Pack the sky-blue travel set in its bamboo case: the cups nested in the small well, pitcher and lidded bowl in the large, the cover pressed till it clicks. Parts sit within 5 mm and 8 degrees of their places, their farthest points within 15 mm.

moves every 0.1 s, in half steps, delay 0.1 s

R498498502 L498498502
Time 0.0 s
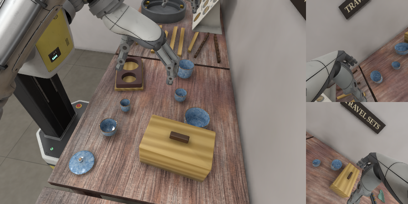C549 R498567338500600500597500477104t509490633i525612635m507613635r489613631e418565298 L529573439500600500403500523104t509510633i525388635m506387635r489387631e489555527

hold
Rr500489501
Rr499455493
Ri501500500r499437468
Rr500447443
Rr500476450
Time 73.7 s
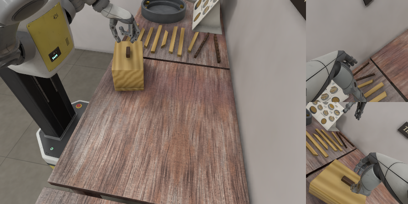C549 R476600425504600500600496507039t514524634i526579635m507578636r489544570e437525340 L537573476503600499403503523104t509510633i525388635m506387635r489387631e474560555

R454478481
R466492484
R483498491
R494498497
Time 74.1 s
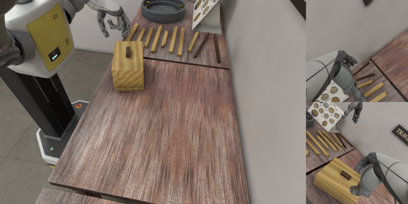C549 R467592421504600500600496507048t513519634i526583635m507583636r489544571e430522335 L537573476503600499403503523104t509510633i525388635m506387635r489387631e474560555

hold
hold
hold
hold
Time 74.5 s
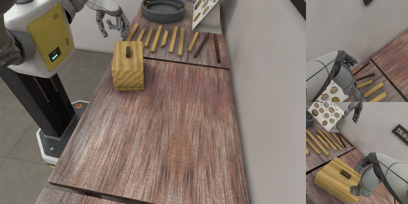C549 R467592421504600500600496507048t513519634i526583635m507583636r489544571e430522335 L537573476503600499403503523104t509510633i525388635m506387635r489387631e474560555

hold
hold
hold
hold
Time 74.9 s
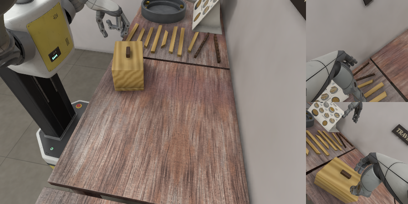C549 R467592421504600500600496507048t513519634i526583635m507583636r489544571e430522335 L537573476503600499403503523104t509510633i525388635m506387635r489387631e474560555

hold
hold
hold
hold
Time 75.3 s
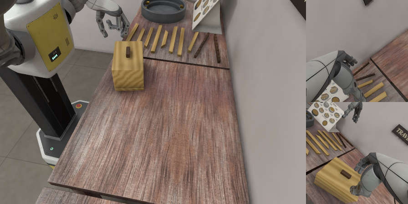C549 R467592421504600500600496507048t513519634i526583635m507583636r489544571e430522335 L537573476503600499403503523104t509510633i525388635m506387635r489387631e474560555

done
